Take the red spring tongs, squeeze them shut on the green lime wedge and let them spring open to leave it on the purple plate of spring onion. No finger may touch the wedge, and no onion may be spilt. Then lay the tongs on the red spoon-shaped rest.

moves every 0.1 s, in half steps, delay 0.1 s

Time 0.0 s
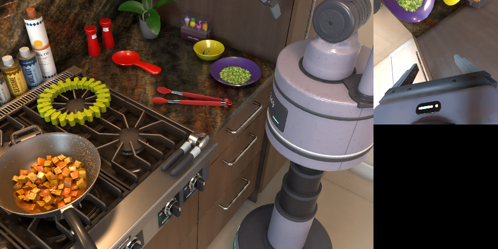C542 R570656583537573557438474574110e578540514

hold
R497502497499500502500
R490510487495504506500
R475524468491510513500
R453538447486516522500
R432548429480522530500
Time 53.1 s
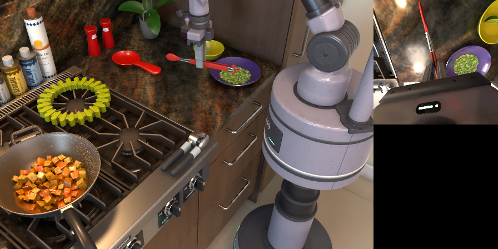C542 R515698558507600495545501590011e558577527

R513480553498508493500
R510486535500506494500
R504494520
R500498506
R500500500500500500500
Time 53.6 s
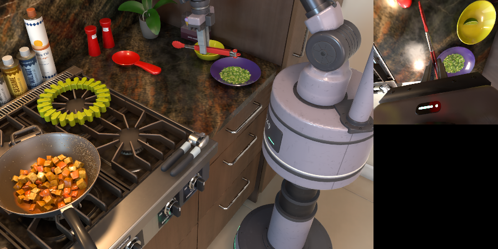C542 R518694568512599493550500587011e558579531

hold
R502498501
R509496511497502495500
R522494524493504489500
R534492537489506485500
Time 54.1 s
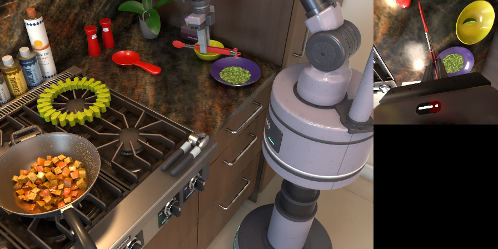C542 R519694570515599491551500586011e558581533

R543490545486508480500
R549488550485510477500
R553488555484512476500
R554486557484510473500
R554486557484510473500
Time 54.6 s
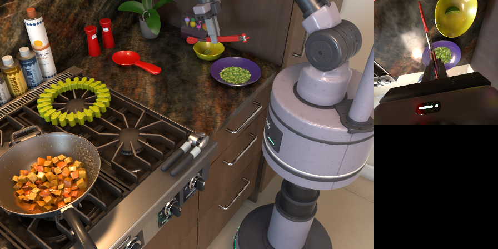C542 R532690583531592475559502581011e557594547

R548492551484508476500
R540500542487506478500
R526514525492504485500
R511524509
R503518503
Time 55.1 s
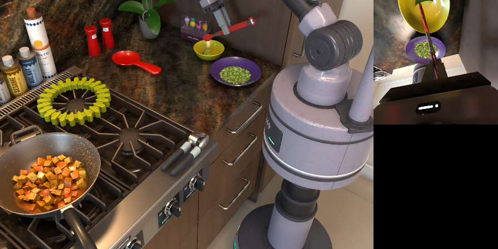C542 R542690594544582463564500577011e556610557

R502506501500500500514
hold
hold
hold
hold
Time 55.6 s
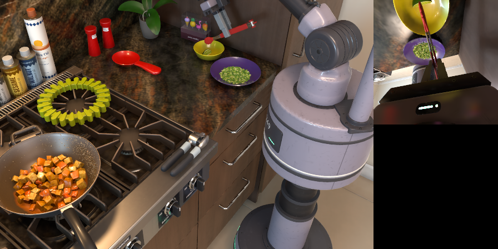C542 R542692594545581462564500577023e556612558

hold
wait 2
R502514501500496500507
R505528504500494500500
R503530503500496500500
R502524501
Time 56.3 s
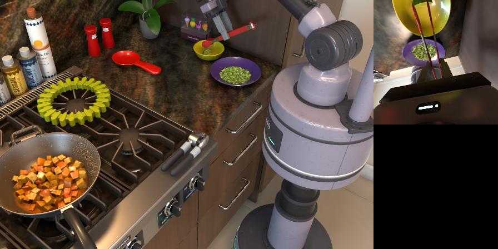C542 R543695595546581463562500578034e555613559

R500512500
R500502500500500500508
hold
R500500500
hold
hold
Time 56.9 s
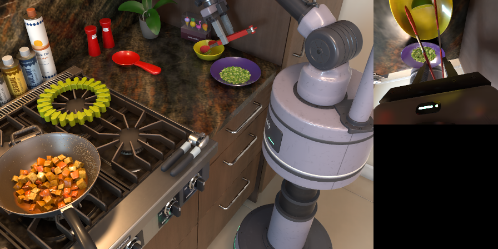C542 R543699595546581464562500579042e555615559

R501506498
R505512497
R505512497
R505510497
R504510495
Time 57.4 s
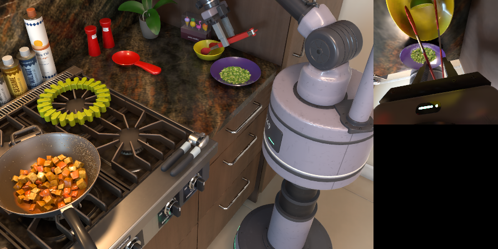C542 R544701594546581464562500579042e555615559

R503508497
hold
hold
hold
R500500500502500501497
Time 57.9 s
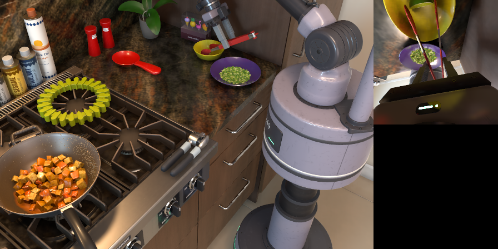C542 R544702594546581464562500579042e555615559

hold
hold
hold
R500498500498498499497
hold
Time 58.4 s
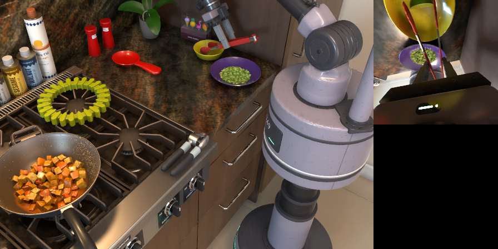C542 R544702594546581464561500579037e555614559

R500500500500500500497
hold
R500500500500500500497
hold
hold
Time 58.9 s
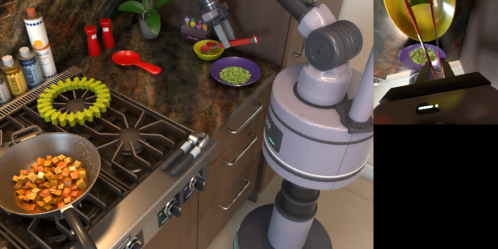C542 R544703594546581464561500579032e555614559

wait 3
R500490500
R500482500500500500490
R500476500500500500490
R500468500500500500490
R500458497500500500490
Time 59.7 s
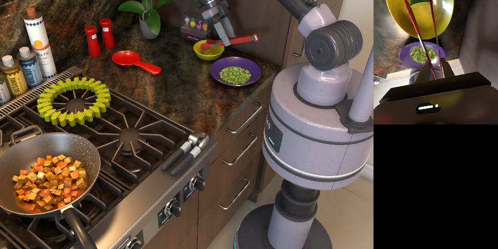C542 R544699594546581464561500579024e555613558

R495452490502500501490
R480464468505496507490
R464482443508490512490
R453502426508488515500
R450518420509488518493
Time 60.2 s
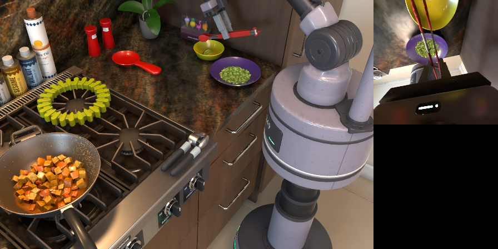C542 R540690587544585469558500582014e556599551

R450524420509486521493
R448524419509486521494
R447524418509488521494
R447524421509488521494
R450524420510488519500
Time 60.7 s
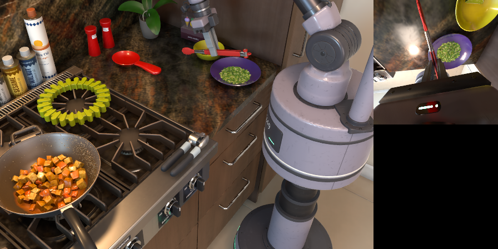C542 R525698562530594483545501589011e553584532

R448526419510488519500
R451532424507488519500
R458538435506488518500
R472550458504492511500
R484558479502496507500
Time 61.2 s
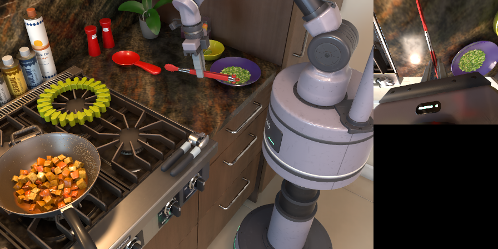C542 R513707543516598494535500594011e548581521

R491560492
R498556499
R500546500
R500534503
R499518502
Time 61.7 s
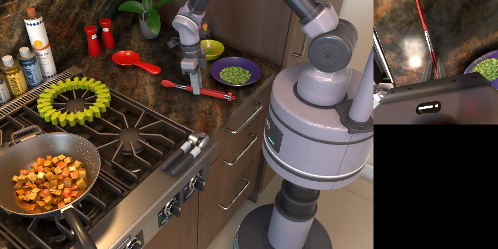C542 R512721541515599495534500594011e542589524

R500506500500500500540
R500500500500500500540
R500500500500500500540
R500498500500500500540
R500498500500500500535
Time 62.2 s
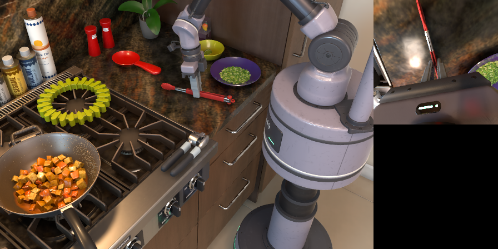C542 R512723541514599495534500594032e542590524

hold
hold
hold
R500502500502500501500
R502502501505500510500
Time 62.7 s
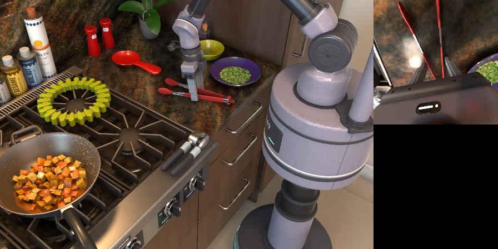C542 R512723541514599495534500594056e542589524

R503504500506500518500
R501504498506500518500
R500504500505500515500
R500502500504500508500
R500500500502500504500
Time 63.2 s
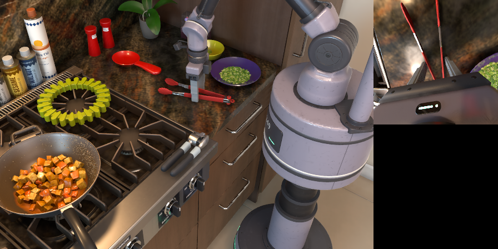C542 R512724541502600499534500594056e545586523

hold
hold
R500500500500500500460
R500500500500500500460
R501500498500500500460
hold
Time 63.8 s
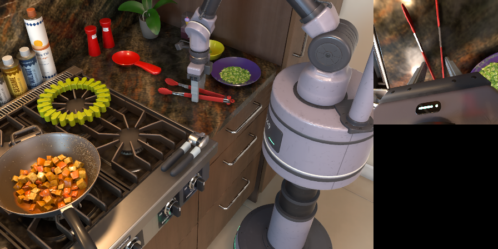C542 R512724541500600500534500594039e545585523

R502500501500500500461
hold
hold
hold
hold
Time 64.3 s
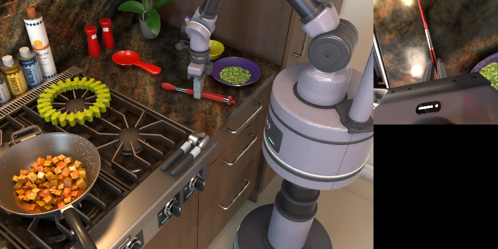C542 R512724541500600500534500594011e545585523

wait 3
R500482500
R499460502
R502440504498502499500
R501426511500504497500
R503424531498508496500
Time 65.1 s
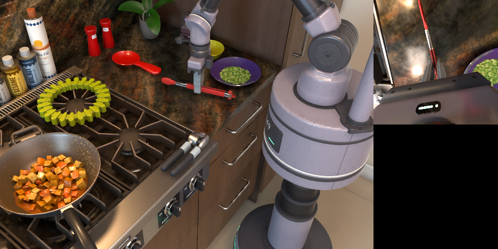C542 R512716541500600500534500594011e549580521

R507428553496512492500
R510442572493516489500
R509456582495518488500
R509466579496518489500
R510472569498516490500
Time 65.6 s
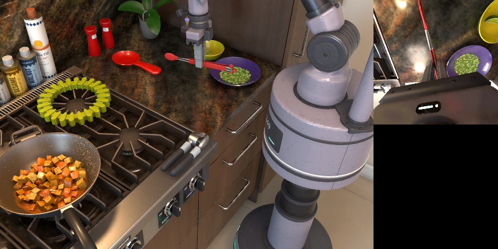C542 R514699556506600495545501589011e557576525

R508480552498512493500
R503486537500508494500
R502494520
R500498506
hold
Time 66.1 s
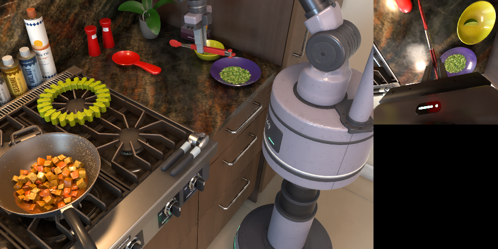C542 R515694569512599492554500584011e557580531

hold
R511496509495502496500
R524494521492506491500
R537492534489508485500
R547490540484508481500
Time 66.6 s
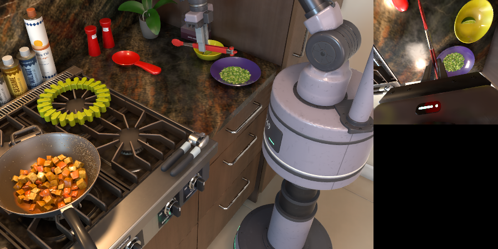C542 R519693572516598488556501583011e557583536

R555486547483510477500
R559486551482512474500
R559486551482512474500
R558486549482512474500
R553490545483510477500
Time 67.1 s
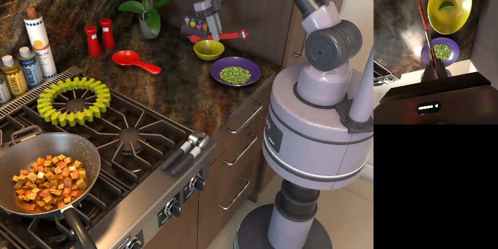C542 R534688585534589470565501576011e557597550

R544498538486508480500
R527514523490506487500
R512524510495502493500
R505518504
R502506501501500498514
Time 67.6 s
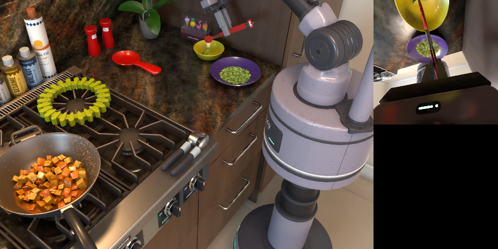C542 R542691592542581459569500572011e557610558

hold
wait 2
R500500500500500500497
hold
hold
R500498500500500500509
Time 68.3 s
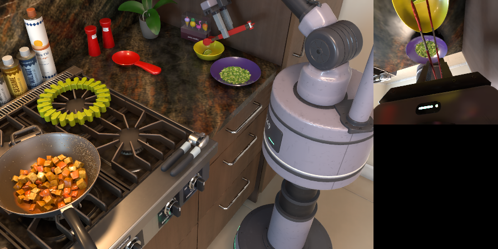C542 R542691592543581459570500572026e556610558

hold
hold
hold
hold
hold
R498516499500500500506
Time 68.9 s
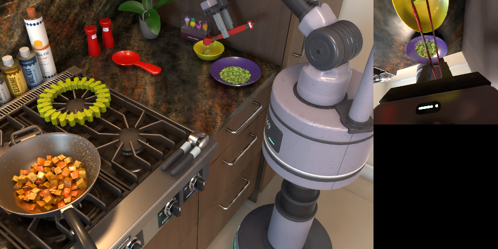C542 R542691592543581459570500572026e556610558

R498530499
R499530502502500501500
R499524502
R501514498
R500504500500500500508
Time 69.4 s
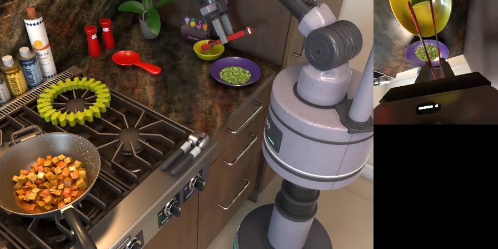C542 R542698592542581459570500572032e556613559

hold
hold
hold
R503506497
R505512497
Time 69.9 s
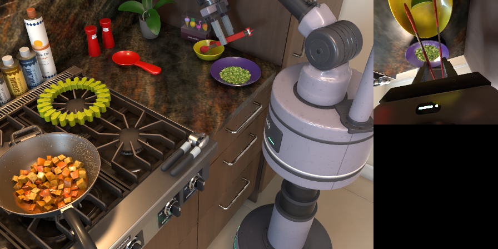C542 R542698592542581460570500572041e556613559

R505512497
R504512495
R504510495
R501506498
R500502500
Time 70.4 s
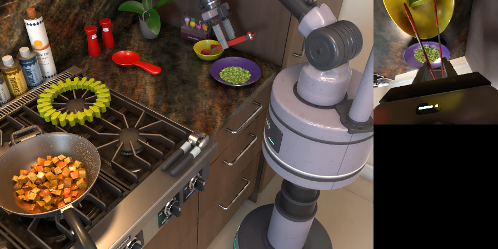C542 R543701591542581459570500572041e556613559

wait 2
R500500500500500500497
R500500500500500500496
R500498500500500500508
hold
R500500500500500500508
hold
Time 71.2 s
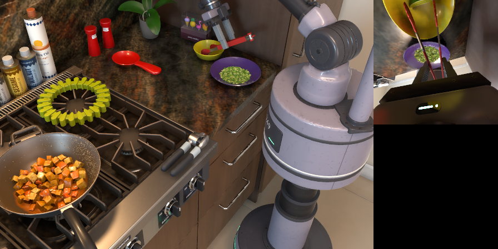C542 R543701591542581460570500572040e556613559

hold
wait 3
R500496500
R500492500
R500490500
R500488500
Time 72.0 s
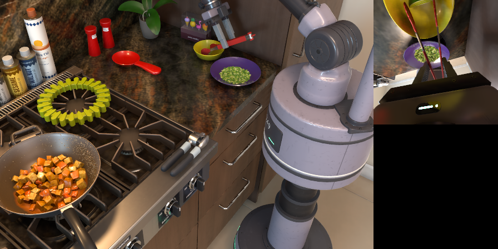C542 R543701591542581459570500572039e556612559

R500486500
R500486500
R500488500
R500492500
R500496500
